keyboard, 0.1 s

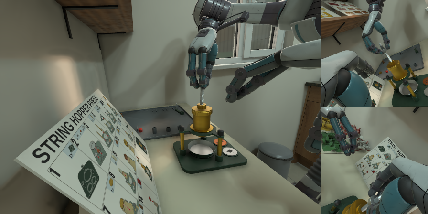R 132 73 469, -1 100 0, -67 0 -74, 18, tips 22 38 153, 34 75 155, 9 77 155. L 197 109 251, -27 90 35, 54 45 -71, 119, tips 21 14 152, 30 -130 154, 6 -130 154. Base. Camera 344, -2 30 95, 100 7 0

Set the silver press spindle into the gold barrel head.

R> f1 x15
